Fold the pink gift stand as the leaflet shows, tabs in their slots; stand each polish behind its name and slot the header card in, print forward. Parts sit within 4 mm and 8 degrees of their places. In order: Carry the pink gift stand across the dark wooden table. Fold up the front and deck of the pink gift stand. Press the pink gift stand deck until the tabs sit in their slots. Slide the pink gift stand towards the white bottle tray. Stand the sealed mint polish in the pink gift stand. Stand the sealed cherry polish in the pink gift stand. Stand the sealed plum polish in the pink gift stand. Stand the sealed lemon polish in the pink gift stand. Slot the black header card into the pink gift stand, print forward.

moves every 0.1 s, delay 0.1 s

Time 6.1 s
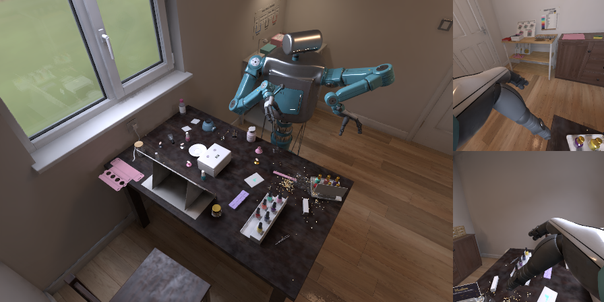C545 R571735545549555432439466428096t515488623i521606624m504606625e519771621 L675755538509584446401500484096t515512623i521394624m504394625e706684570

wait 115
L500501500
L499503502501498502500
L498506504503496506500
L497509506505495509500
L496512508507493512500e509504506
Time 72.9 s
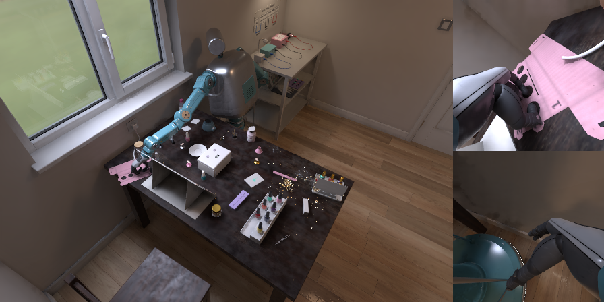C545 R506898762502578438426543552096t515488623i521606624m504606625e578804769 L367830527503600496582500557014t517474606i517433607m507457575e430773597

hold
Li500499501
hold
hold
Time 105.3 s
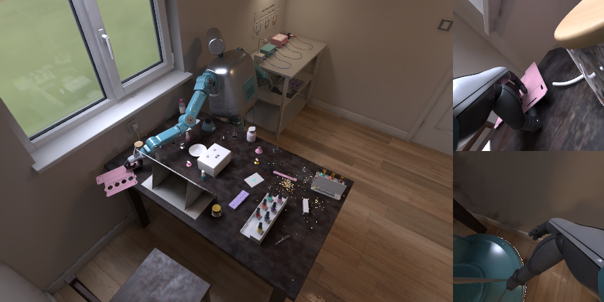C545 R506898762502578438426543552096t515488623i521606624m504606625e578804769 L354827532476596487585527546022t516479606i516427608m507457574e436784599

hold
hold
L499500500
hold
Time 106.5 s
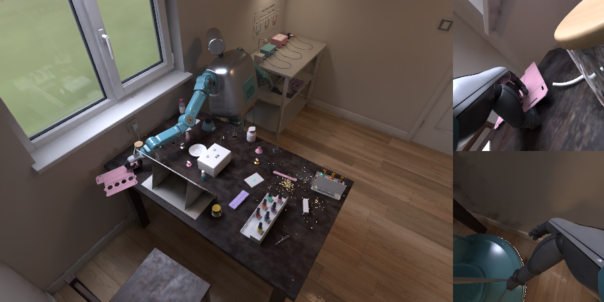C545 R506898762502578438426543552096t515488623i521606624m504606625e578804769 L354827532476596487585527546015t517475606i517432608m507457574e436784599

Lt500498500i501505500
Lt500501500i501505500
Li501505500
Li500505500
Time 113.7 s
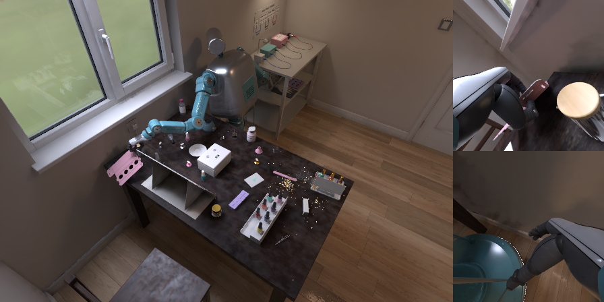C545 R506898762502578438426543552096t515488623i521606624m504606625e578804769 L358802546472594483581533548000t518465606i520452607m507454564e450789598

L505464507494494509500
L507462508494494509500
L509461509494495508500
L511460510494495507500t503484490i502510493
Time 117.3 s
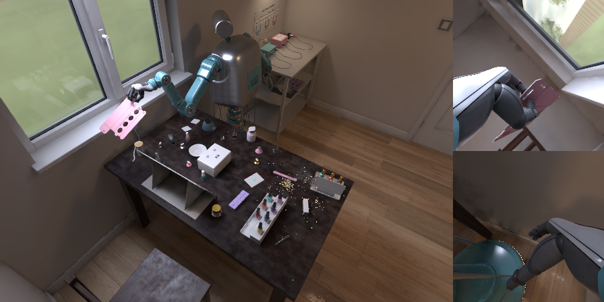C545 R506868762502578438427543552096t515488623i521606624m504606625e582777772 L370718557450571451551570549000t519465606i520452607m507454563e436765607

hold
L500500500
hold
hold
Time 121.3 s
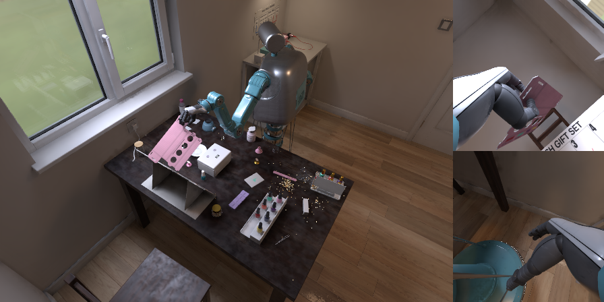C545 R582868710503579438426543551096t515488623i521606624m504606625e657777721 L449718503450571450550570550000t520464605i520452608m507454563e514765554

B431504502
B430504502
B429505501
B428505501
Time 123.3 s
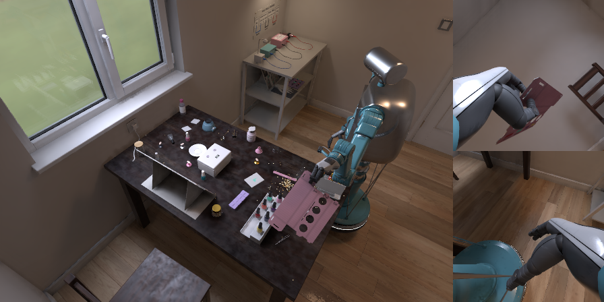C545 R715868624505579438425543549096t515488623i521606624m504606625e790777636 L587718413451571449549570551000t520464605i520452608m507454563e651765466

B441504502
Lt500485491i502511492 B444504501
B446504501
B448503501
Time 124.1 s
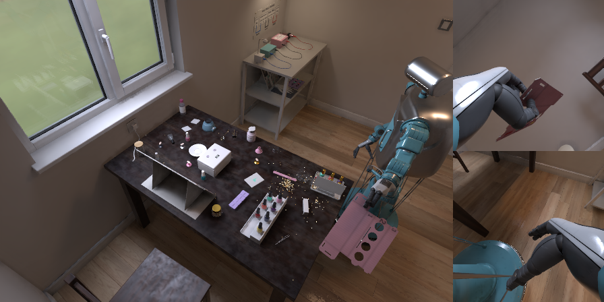C545 R757868598505579438424543549096t515488623i521606624m504606625e831777611 L630718386452571449549571552000t520464606i520452608m507454563e693765440

B463502501
B466502501
B470502500
B473502500
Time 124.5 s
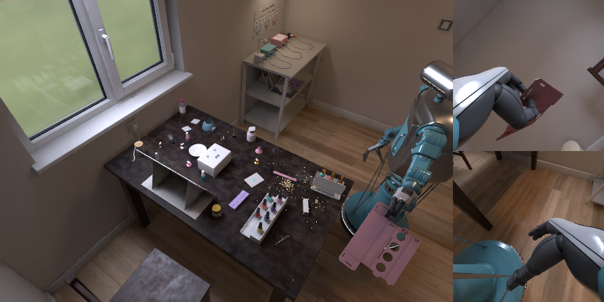C545 R771868589505579438424543549096t515488623i521606624m504606625e846777602 L645718377452571448548571552000t520464606i520452608m507454563e708765431

B476502501
B480501501
B484501500
B487501500
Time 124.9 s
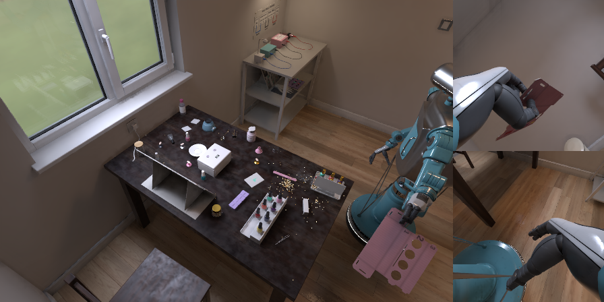C545 R780868583505579438424543548096t515488623i521606624m504606625e855777597 L655718371452571448548570552000t520464606i520452608m507454563e718765425

B490501500
B494500500
hold
hold
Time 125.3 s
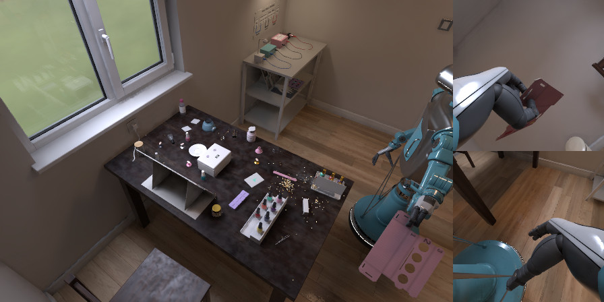C545 R784868581505579438424543548096t515488623i521606624m504606625e859777594 L659718369452571449548570552000t520464606i520452608m507454563e721765422

hold
hold
hold
hold
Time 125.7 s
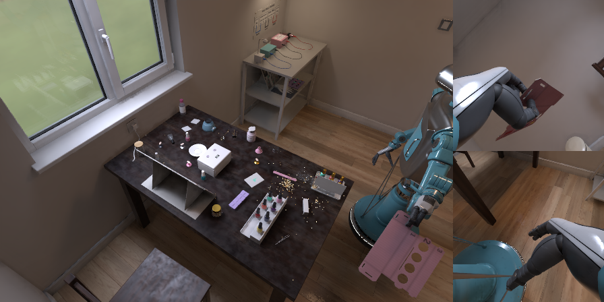C545 R784868581505579438424543548096t515488623i521606624m504606625e859777594 L658718369452571448548570552000t520464606i520452608m507454563e721765422

hold
Lt500485491i503512491
hold
hold
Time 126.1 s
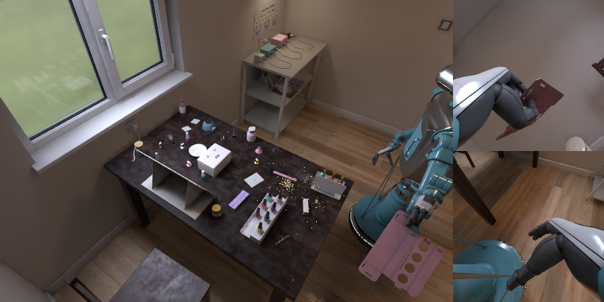C545 R784868581505579438424543548096t515488623i521606624m504606625e859777594 L658718369452571448548570552000t520464606i520452608m507454563e721765422

hold
hold
hold
hold
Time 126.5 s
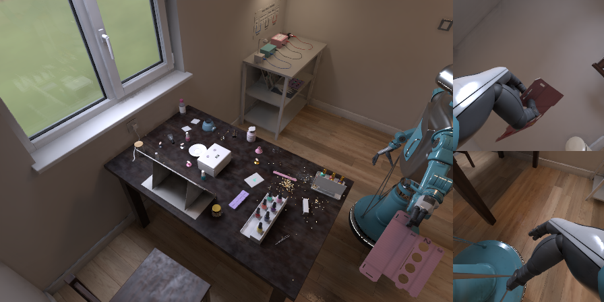C545 R784868581505579438424543548096t515488623i521606624m504606625e859777594 L658718369452571448548570552000t520464606i520452608m507454563e721765422

Ri498500500m500487500
Ri496500500m500461491
Ri495500500m501443468
Rm502452453
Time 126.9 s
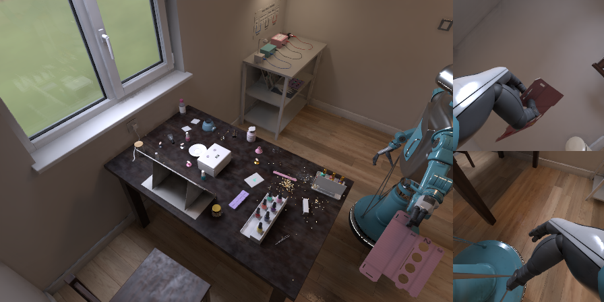C545 R784868581505578438424543548095t515488623i519606624m504591625e859777594 L658718369452571448548570552000t520464606i520452608m507454563e721765422

Ri498500500m502475459
hold
hold
Rm500500498
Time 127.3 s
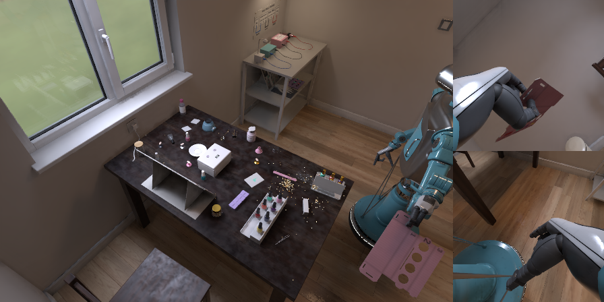C545 R784868581505579438424543548071t515488623i516605624m506544577e859777594 L658718369452571448548570552000t520464606i520452608m507454563e721765422

hold
hold
R490498505500498501500t500505501i499495501 L485501515500507500500
R480497510501497501500t500511501i499489501 L471501530500515500500
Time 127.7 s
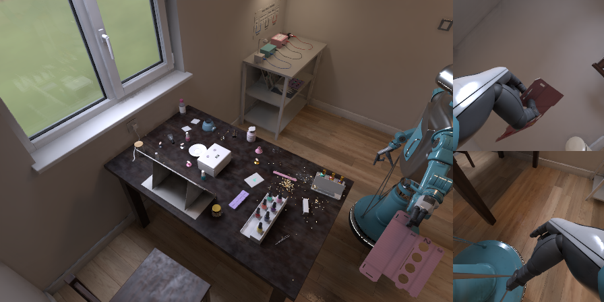C545 R784868581505578438424543548072t515488623i516605624m506543575e859777594 L658718369452571448548570552000t520464606i520452608m507454563e721765422

R476496513501496501500t500512501i500489501 L466502537500518500500
R477495512501496502500t500511499i500488496 L468502538500518500500
R477494512501495502500t500510494i500487488 L471503540500518500500
R476494512501495502500t500512487i501486483 L473503542500518500500
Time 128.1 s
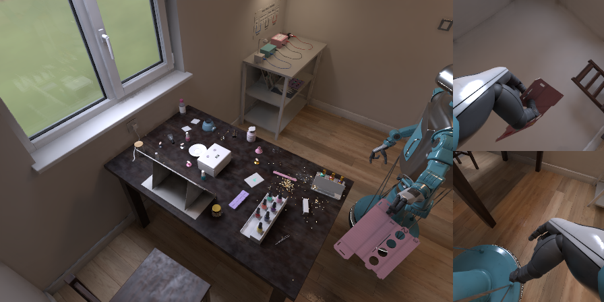C545 R775866586507579440420541545053t515500624i515592625m506544575e853780599 L645718384441571461560570539000t520464606i520452608m507454563e719765424

R477493512502496502500t500512484i501489486 L475504543501518500500
R478492512502496503500t501510487i501491493 L477504543501518501500
R478491512501496503500i500497498 L479505544500518501500
R477490512501495502500i500497500 L481505546500518500500t499486492i503512490
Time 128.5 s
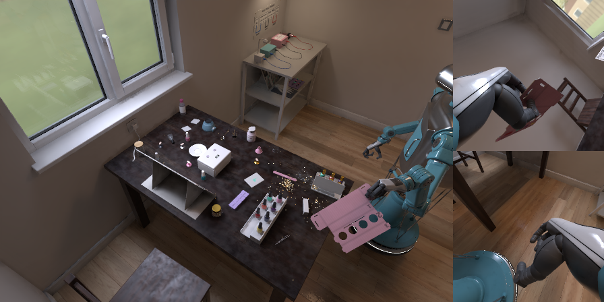C545 R765863591508581442416537540030t516515609i516576608m506544575e846783604 L634720403433571478567570522000t520464606i520452608m507454563e718765425

R477490511501495502500t500503499i500499500 L484505546500518500500
R478489512501496502500i501497499m500500499 L487505546501518500500
R479488511501496502500i500499500 L489506547501518500500
R478488512502495502500i500498500 L491506548500518500500
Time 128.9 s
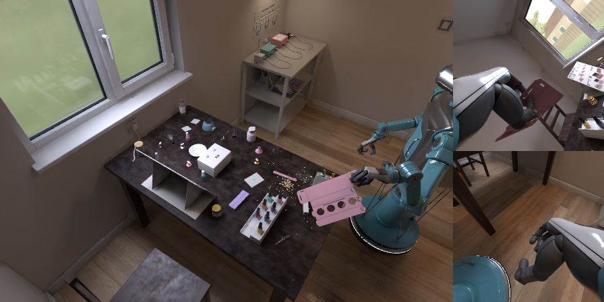C545 R755859596510582444413534535024t516519606i517573607m506544575e839784610 L627722424430571496571570504000t519465606i520452608m507454563e716766427

R479487511502495502500t500504499i500495499m500500498 L493506548500519500500
R479486511501495503500t500499500i500499500m500500501 L496506548501519501500
R480485511501495503500t500500501i500502500m500500501 L499507548501518500500
R480485511502495502500 L500508548500518500500
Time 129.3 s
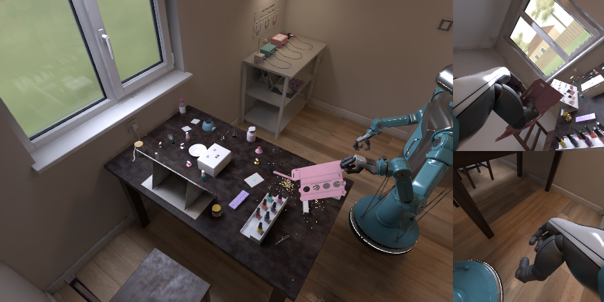C545 R746853601511584447409530529020t516522606i517569607m506544573e832784614 L624725445431571515569570485000t519465606i520452608m507454563e714766429

R480484511502495502500 L502508547500518500500
R480484511501496502500 L505508547501518500500
R481483511501495503500 L508508546500518500500
R482482510502495503500 L509508546500518500500
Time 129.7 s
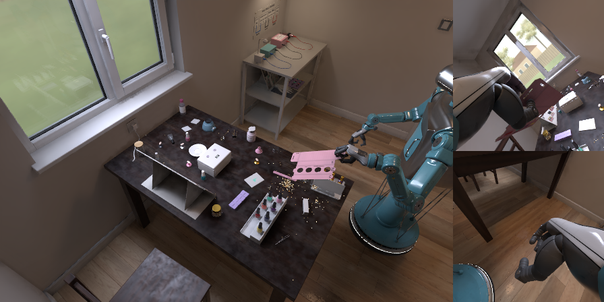C545 R738847606512586450406527523022t516521607i517572607m506544574e825784619 L625728467438571532563570467000t519465606i520452608m507454563e713767432

R482482510502495502500 L511508545501518500500
R482481510502495502500 L513508544501518500500
R483480510502495502500 L515509543500518500500
R483480509502495503500 L517509542500518500500
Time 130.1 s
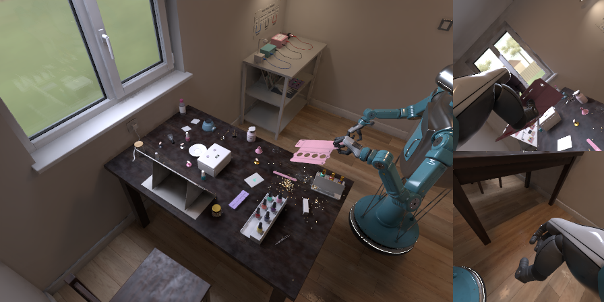C545 R730839611513587453404523516022t516521607i517572607m506544574e819782623 L631732487448571548552570452000t519465606i520452608m507454563e711768435

R484480509502495503500 L519509541501518500500
R484479509502495502500 L520509539501518500500
R485478509502494502500 L521509538500518500500
R486478509502494502500 L522510537500518500500
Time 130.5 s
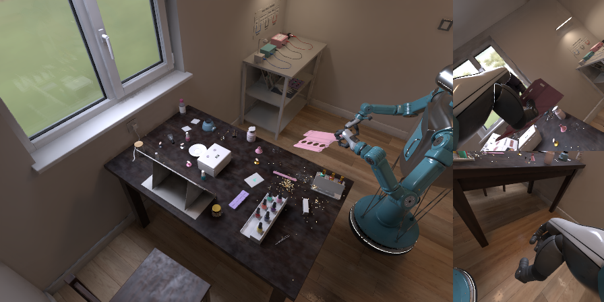C545 R723830615513589457402519510022t516521607i517572607m506544574e812780627 L639736505462571560538571440000t519465606i520452608m507454563e709770439

R486477509502495503500 L524510535500518500500e496507517
R487477509502495503500 L526511533500518500500
R488476508502495502500 L527510532501518500500
R488476508502495502500 L527510531501518499500
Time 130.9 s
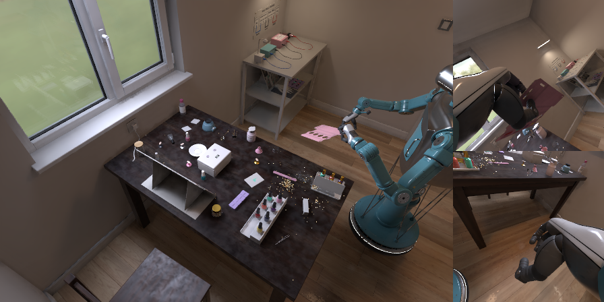C545 R717820619513591461401515502022t516521607i517572607m506544574e806777630 L650740521479571567521570432000t519465606i520452608m507454563e707772445

R488475508502494502500 L528510529500518500500
R489475508503494503500 L528511527500518500500
R490475507503494503500 L529512525500518500500
R491475507503495502500 L530511524500518500500
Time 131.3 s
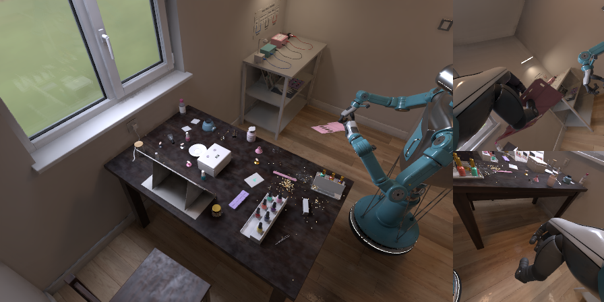C545 R712810623513593465401511494022t516521607i517572607m506544574e800773633 L663745534498571571502571429000t519465606i520452608m507454563e706774452

R491474507502495502500 L530511522500518500500
R492474507502494503500 L530512521500518499500
R492474507503494503500 L530512519500518499500
R493473506503494502500 L531512517500518500500
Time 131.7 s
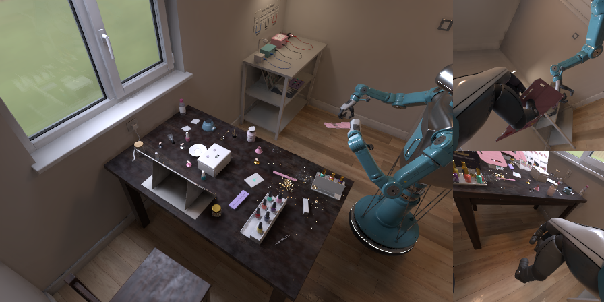C545 R708799626512595470401508486022t516521607i517572607m506544574e795768636 L677750543517571569483571431000t519465606i520452608m507454563e706776459

R494473506503495502500 L530512515500517500500
R495475506503495502500 L528511513500516500500
R497484503 L518507508500511500500
hold
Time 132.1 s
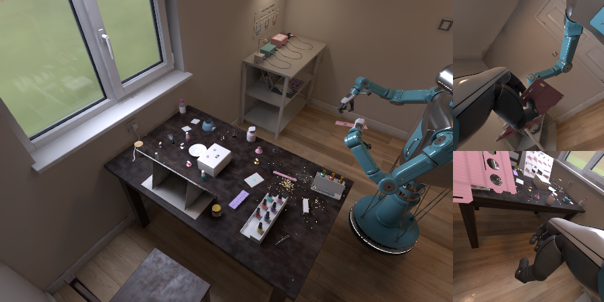C545 R706787629511596476402506479022t516521607i517572607m506544574e790763639 L691755550534571562467571438000t519465606i520452608m507454563e706777466

hold
R500500500
hold
hold
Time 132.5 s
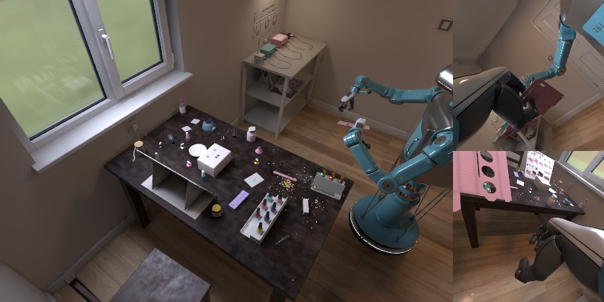C545 R705786629511596476403506478022t516521607i517572607m506544574e790763639 L692755550536571561464571439000t519465606i520452608m507454563e706777467

hold
hold
hold
Lt498486492i503513489
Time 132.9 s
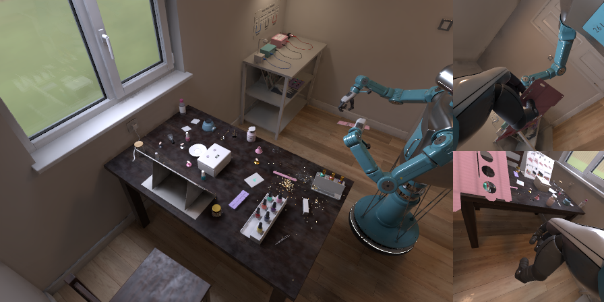C545 R705786629511596476403506478022t516521607i517572607m506544574e790763639 L692755550536571561464571439000t519465606i520452608m507454563e706777467

hold
hold
hold
B501504500
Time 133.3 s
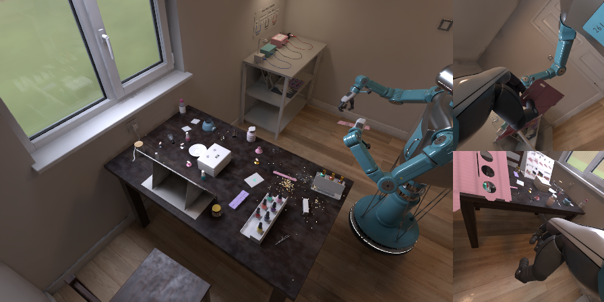C545 R705786629511596476403506478022t516521607i517572607m506544574e790763639 L692755550536571561464571439000t519465606i520452608m507454563e706777467

B501509500
B502513500
B503518501
B503523501
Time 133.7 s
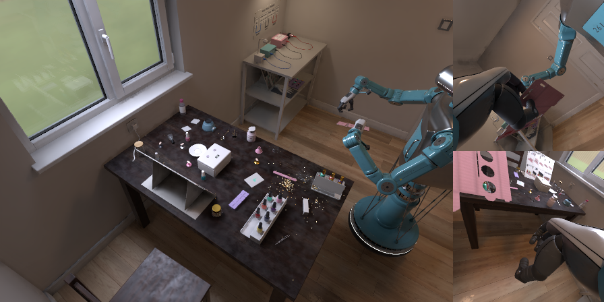C545 R703786626511596476403505478022t516521607i517572607m506544574e788763636 L690755547536571561464571439000t519465606i520452608m507454563e704777464

B504527500
B504532500
B505536501
B506540501
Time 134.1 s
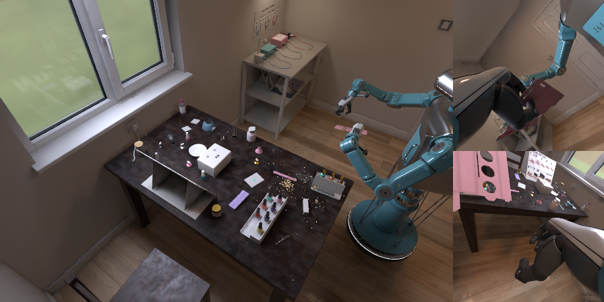C545 R696786616511596476403505478022t516521607i517572607m506544574e780763627 L683755537536571561464571439000t519465606i520452608m507454563e697777454

B506544501
B506548501
B507551501
B508554501
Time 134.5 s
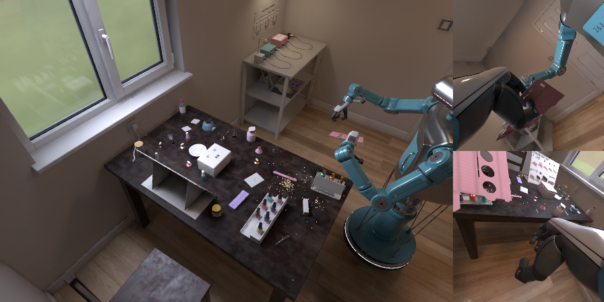C545 R684786600511596476403505478022t516521607i517572607m506544574e769763610 L672755521535571561465571439000t519465606i520452608m507454563e686777438

B508557501
B508560501
B509563501
L500500500 B509565501
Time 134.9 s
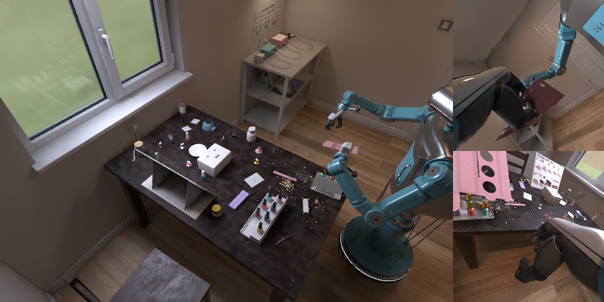C545 R669786578511596476403505477022t516521607i517572607m506544574e753763589 L657755499535571561465571439000t519465606i520452608m507454563e671777416

B509567502
B510569502
B510570501
B510570501
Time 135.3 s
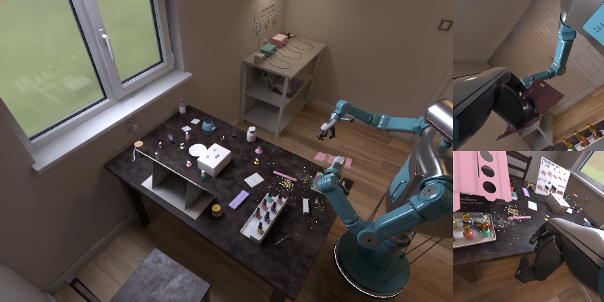C545 R651786553511596476403505477022t516521607i517572607m506544574e735763564 L639755474535571561465571438000t519465606i520452608m507454563e654777391

B510571502
B510572502
B510572501
B510571501
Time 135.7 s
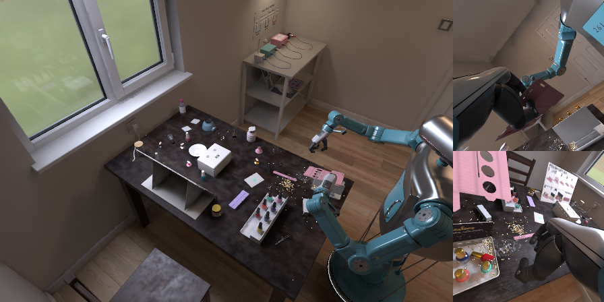C545 R632786526511596476403505476022t516521607i517572607m506544574e716763538 L620755447535571561465571438000t519465606i520452608m507454563e635777364

B510570501
B510569501
B509568502
B509567502
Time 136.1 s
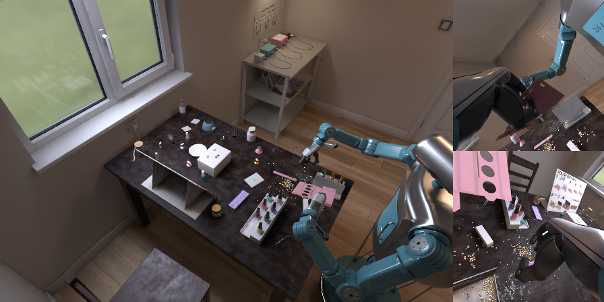C545 R613786499511596476403506476022t516521607i517572607m506544574e697763511 L602755420535571562466571438000t519465606i520452608m507454563e617777337

B509565501
B509563501
B508560501
B508557501
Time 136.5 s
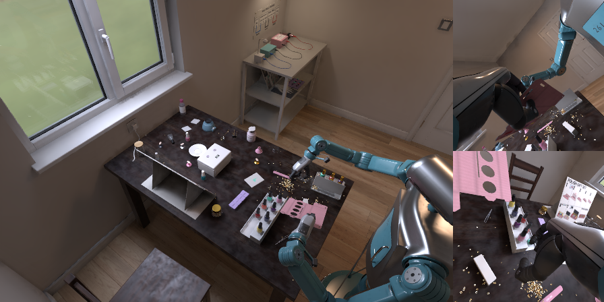C545 R596786474512596476403506476022t516521607i517572607m506544574e680763486 L585755395534571562466571438000t519465606i520452608m507454563e601777312

B508554501
B507551501
B506547501
B506543501
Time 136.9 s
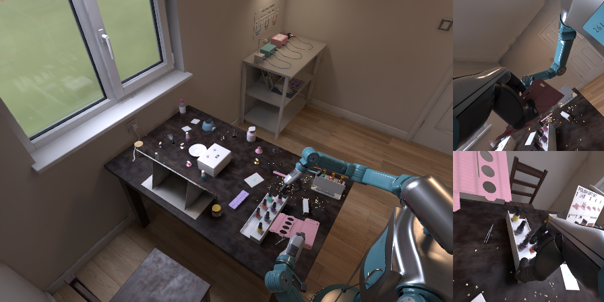C545 R582786453512596476403506475022t516521607i517572607m506544574e666763466 L571755374534571562466571438000t519465606i520452608m507454563e587777291

B506540501
R500500501 B505536501
B504531501
B504527500
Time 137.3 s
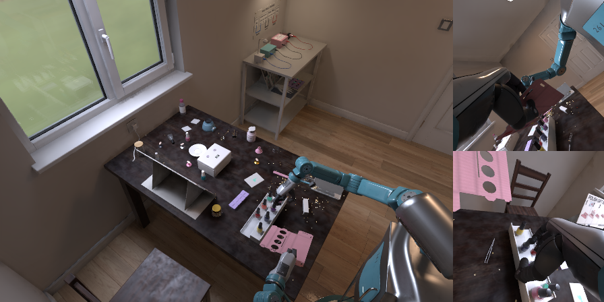C545 R571786438512596476403506475022t516521607i517572607m506544574e655763450 L561755358534571562466571438000t519465606i520452608m507454563e577777276

B503522500
B502517500
B502513501
B501508500
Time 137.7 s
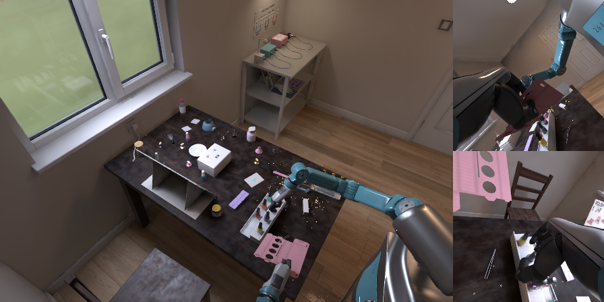C545 R565786429512596476403506475022t516521607i517572607m506544574e649763442 L555755350534571562466571438000t519465606i520452608m507454563e571777267

B501503500
hold
hold
hold
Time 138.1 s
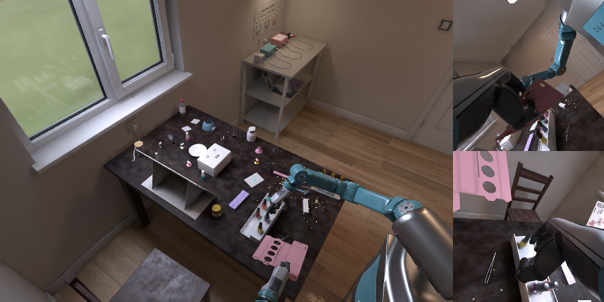C545 R564786427512596476403506475022t516521607i517572607m506544574e648763440 L554755348534571562466571438000t519465606i520452608m507454563e570777265

hold
hold
hold
hold
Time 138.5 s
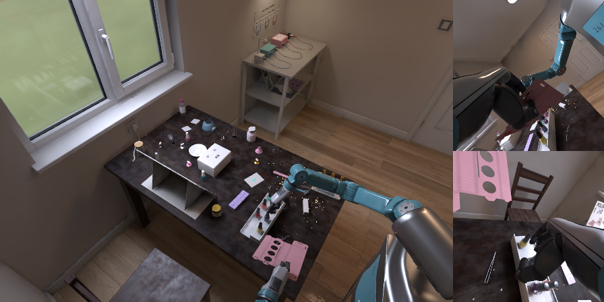C545 R564786427512596476403506475022t516521607i517572607m506544574e648763440 L554755348534571562466571438000t519465606i520452608m507454563e570777265

hold
hold
hold
R506503498498497507500 L501505503
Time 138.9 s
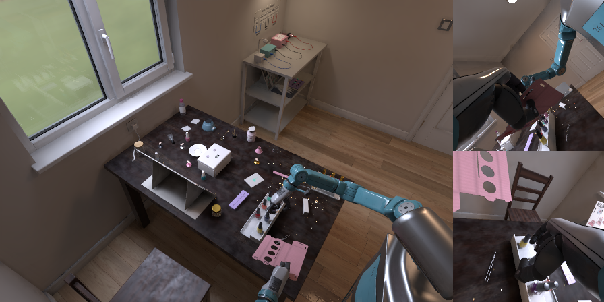C545 R564786427512596476403506475022t516521607i517572607m506544574e648763440 L554755348534571562466571438000t519465606i520452608m507454563e570777265

R512506496496493514500 L503510506501499501500
R515507496495492516500 L504513507
R514507495494492516500 L503513507500499501500
R514508495494492517500 L502513507500499501500
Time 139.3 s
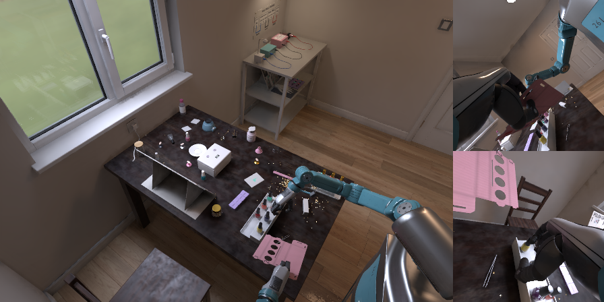C545 R568788426498596472406489467022t516521607i517572607m506544574e657767440 L555759350533571563466571438000t519465606i520452608m507454563e572779266

R514509495495492517500 L503512507501499502500
R514509495495493516500 L503512507
R513510493494492516500 L503512506
R512511492494492516500 L503513506500499501500
